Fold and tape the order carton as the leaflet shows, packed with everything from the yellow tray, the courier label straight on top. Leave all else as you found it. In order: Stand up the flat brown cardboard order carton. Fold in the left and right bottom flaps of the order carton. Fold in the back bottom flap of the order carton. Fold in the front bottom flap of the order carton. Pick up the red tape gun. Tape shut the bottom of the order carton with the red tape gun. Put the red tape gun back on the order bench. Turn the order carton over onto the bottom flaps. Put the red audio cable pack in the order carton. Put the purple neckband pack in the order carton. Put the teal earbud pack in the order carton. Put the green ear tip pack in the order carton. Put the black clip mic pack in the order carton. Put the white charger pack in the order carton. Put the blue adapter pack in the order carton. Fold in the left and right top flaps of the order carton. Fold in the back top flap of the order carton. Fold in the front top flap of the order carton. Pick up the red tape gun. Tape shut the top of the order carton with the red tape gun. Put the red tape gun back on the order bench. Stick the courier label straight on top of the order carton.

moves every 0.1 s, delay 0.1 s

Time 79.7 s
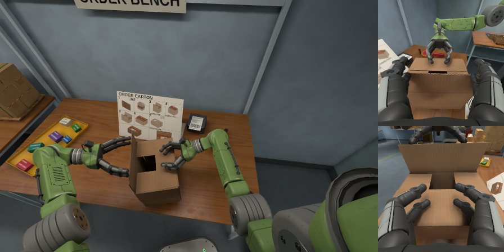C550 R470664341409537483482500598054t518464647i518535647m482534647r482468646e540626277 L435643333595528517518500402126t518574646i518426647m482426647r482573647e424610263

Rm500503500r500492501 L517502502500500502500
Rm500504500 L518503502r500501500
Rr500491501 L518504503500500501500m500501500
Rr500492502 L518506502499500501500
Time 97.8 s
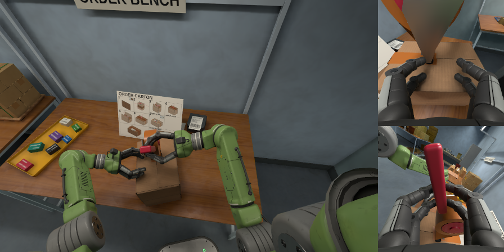C550 R464619326402518492485454587015t518483646i518514646m482517646r482485646e542628259 L445663335590541517518500402060t518538646i518462646m482461647r482538646e429619263

Lm500502500
R499504501 L501507499
L501507501 B499500500
L501507503 B496500500
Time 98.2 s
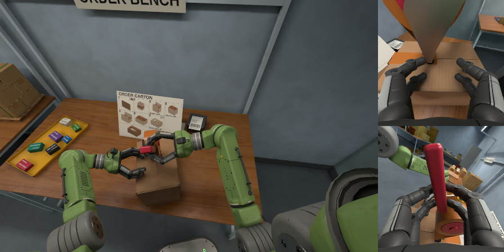C550 R464619325402518492484454587015t518483646i518514646m482517646r482485646e542628259 L445663335590541516518500402060t518538646i518462646m482462647r482539646e429619262

L500507504r500497501 B494500500
L500507505 B492500500
L500507507r500496501 B490500500
L500507509r500495500 B489500500
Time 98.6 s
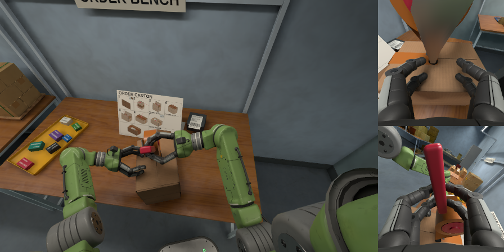C550 R464619325402518492484454587015t518483646i518514646m482517646r482486646e542628259 L444663338590541516518500402060t518538646i518462646m482463646r482540647e428619265

L499507510 B488500500
L499507512 B486500499
L499507514 B485500499
L499507514m500499500r500494500 B485500500
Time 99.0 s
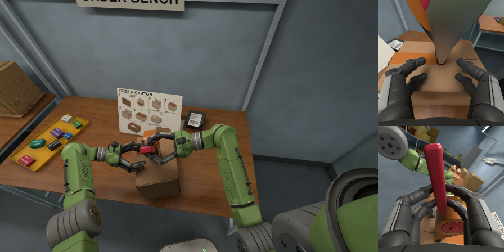C550 R464619325402518492484454587015t518483646i518514646m482517646r482486646e542628259 L443663344590541516518500402060t518538646i518462646m482463646r482540647e426618270

L499507514 B484500500
L498507514 B484500500
L498507514m500499501r500493501 B484500500
Ri499464479m499460476r499536478 L499507514 B485500500
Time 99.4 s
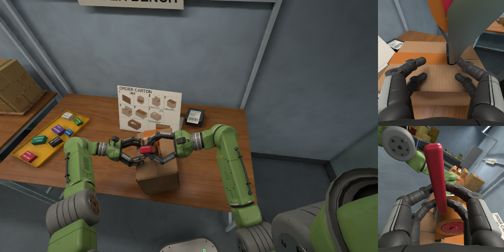C550 R464619325402518492484454587015t518483646i518514646m482517646r482485646e542628259 L442663351590541516518500402060t518538646i518462646m482462646r482539647e422616277

L499507514 B486500499
L499507513 B487500499
L499507512 B488499500
L500507510 B489499500
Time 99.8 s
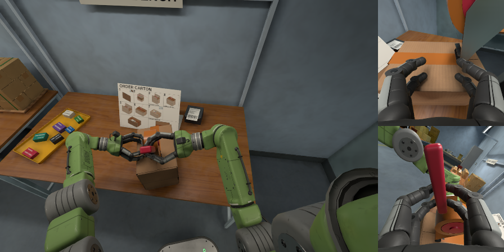C550 R464619325402518492484454587015t518483646i518514646m482517646r482486646e542628260 L441663357590541516518500402060t518538646i518462646m482462647r482539647e421614283

L501507508r500493499 B491500500
L501507506 B493500500
L501507504 B495500500
L501507502
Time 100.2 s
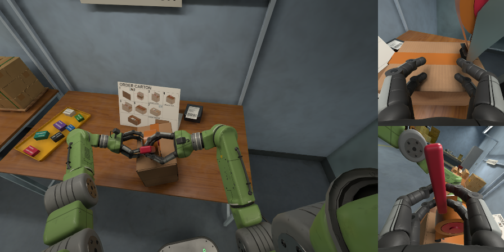C550 R464619325402518492484454587015t518483646i518514646m482517646r482485646e542628259 L440663360589542516518500402060t518538646i518462646m482461647r482538647e419613286

hold
hold
R503505486504500501500 L500504501500500500500
R506510470508500501500 L500507501
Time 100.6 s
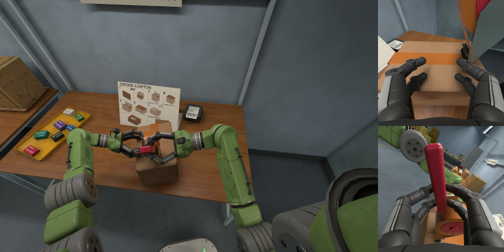C550 R464619323402518492485451586015t518483646i518514646m482517646r482485646e543628255 L440663360590541517518500402060t518538646i518462646m482463647r482538647e419613286

R506509467505500501500 Lm500499499r500493499
R504507474501500501500
R502505486 Lm500497500
R501505493500500500500 Lm500498500r500494500
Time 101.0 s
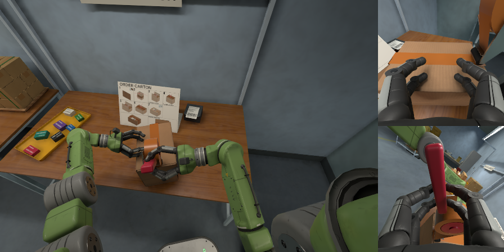C550 R466621312402517494486444582015t518483646i518514646m482517646r482485646e546628244 L440663361590541517518500402060t518538646i518462646m482463646r482537646e418613287

R502508490506500501500 L501507500
R503510484511499502500 Lm500497500
R503509483512499502500 Lm500497501
R502506485511500502500i499464479m499460475r499537478 Lr500494500
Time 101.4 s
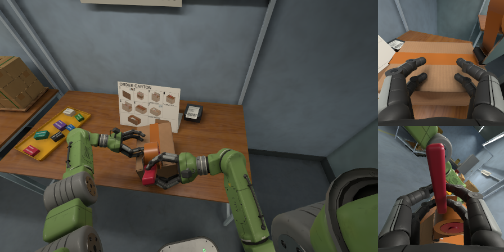C550 R467624307401515496487434574015t518483646i518514646m482516646r482485646e547628238 L440663361590541517518500402060t518538646i518462646m482462646r482538646e418612287

R502504487510500502500e505505483 Le501502498
R502504488509500502500i499464479m499462476r499539477 Lm500499501
R503506486507500502500 Lr500495501
R503510485
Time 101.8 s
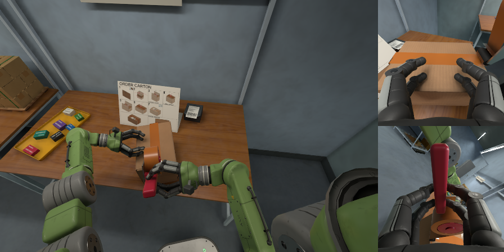C550 R468625301401513498489424564015t519484645i518515646m482514646r482483647e550629230 L440662361590541517519500402060t518538646i518462646m482461646r482538646e418611287

R501516491
R500518499502499500500
R500511504506499501500
R499501507508500502500
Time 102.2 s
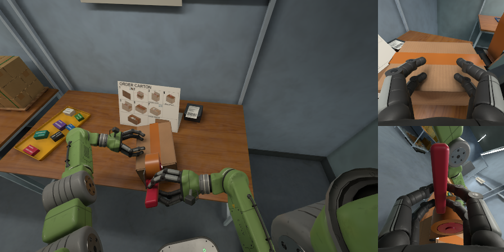C550 R469631297401513498489422562015t519484645i518515646m482514646r482483647e551628225 L440662361590541517518500402060t518538646i518462646m482461647r482537647e418611287

R499498507510500502500i499462478m499463477r499540476 Lr500496500
R499500506511500502500 Lm500501500
R500505504 Lr500499500
R500509502 Lm500504500r500501500
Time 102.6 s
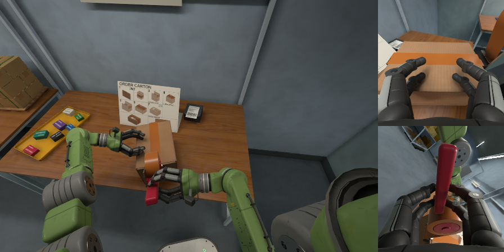C550 R469633299401511499490416553015t520486645i518517647m482513646r482481646e551630226 L440662361590541517519500402060t518538646i518462646m482458647r482532646e418611287

R500512502 Lm500505500r500504500
R499513502 Lm500506500r500505500
R499513502 Lr500506501
R500512502 Lm500507500r500507501
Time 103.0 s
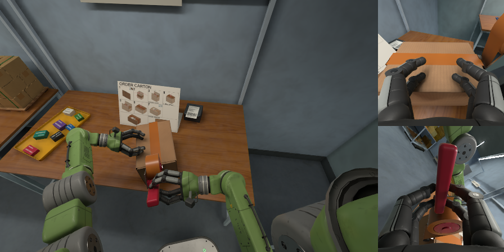C550 R468638299401511499490416554015t520486645i518517647m482513646r482481646e551631226 L440662361589541518519501402060t518538646i518462646m482459647r482532646e418611286

Rt499524487i500460476m500465477 Lr500508501
R500501501 Lm500507499r500509501
Lr500510501
Lm500506499r500511501
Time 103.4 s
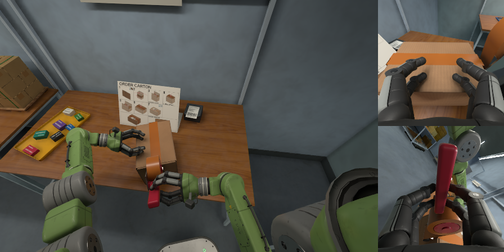C550 R469640299401511499490416554015t520485645i518517647m482513646r482481646e551631226 L440662361589541518519501402060t518538646i518462646m482462647r482533646e418611286

Lr500512502
R500499500500500500500 Lm500503500r500513502
R500498498496500499500 Lm500502500r500514502
R502497493494500499500 Lm500501500r500515501
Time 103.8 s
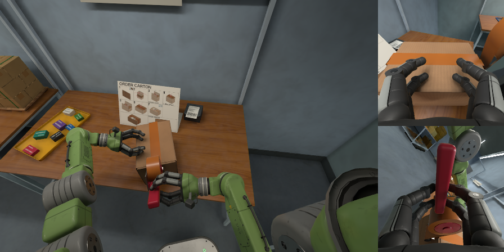C550 R469640299401512499490418556015t519485645i518516647m482513646r482482646e551631225 L440662361590541517519500402060t518538646i518462646m482465646r482534646e418611286

R503493488494500499500 Lm500499500r500515501
R502477491496500499500 Lm500498500r500515501
R500460500497500500500 L503505495m500496500
R498454510496500500500e495503516 L503492496m500495501r500514501
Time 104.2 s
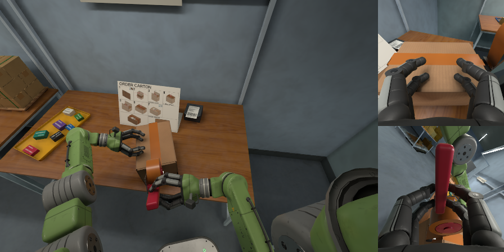C550 R469634296401513498488424564015t519485645i518516646m482514646r482482646e552629223 L440662361590541517519500402060t518538646i518462646m482467646r482538646e418611286

R497457519494500499500e492508528 L500478497500500501500t500497500i500503500m500502501r500503501
R495464529493500499500e488506540 L487470498t500495500i500505500r500498499e497493495
R494471537491500499500i500460475 L477475494t500495500m500505500r500497499e490496498
R493476541490500498500 L482486495t500495500i500505500m500505500r500496499
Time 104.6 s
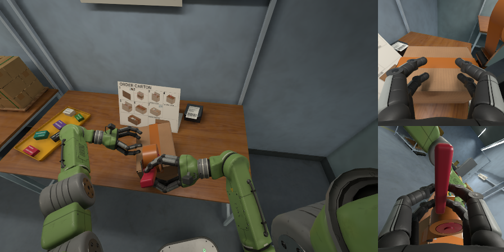C550 R467618306401515496487432572015t519485645i518516646m482514646r482482646e548631234 L436655359589542517519500402053t518534647i518465646m482467647r482544647e419610284

R493476542490500498500 L493495497500501500500t500495500i500505500m500505500r500495500
R494476541490501498500 L500499498t500495500i500505500m500505500r500495500
R495477538491501499500 Lt500495500i500505500m500505500r500495500
R497485523495501499500 Lt500495500i500505500m500505500r500495500
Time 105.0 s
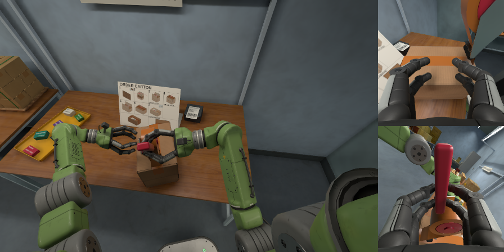C550 R464609324402517493485446583015t519485645i518516646m482514646r482482646e543630257 L433653358589542516518500402041t518528647i518471646m482473647r482539647e417610283

R500495507 Lt500495500i500505500m500505500r500495500
Lt500495500i500505500m500505500r500495500
R502499497501500501500 Lt500495500i500504500m500505500r500495500
Lt500495500i500504500m500505500r500495500
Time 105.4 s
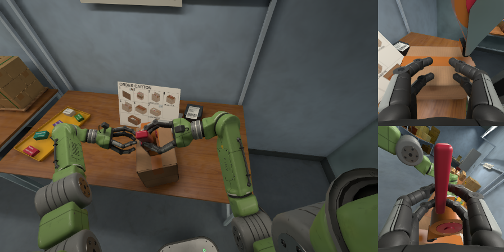C550 R464607328402518493484449584015t519485645i518516646m482514646r482483646e541628264 L433653358589542516518500402029t518522647i518477646m482479647r482534647e417610283

R501499499 Lt500495500i500504500m500505500r500495500
L501500500t500495500i500504500m500505500r500495500
Lt500495500i500504500m500505500r500495500
R502499498 Lt500495500i500504500m500506500r500495500
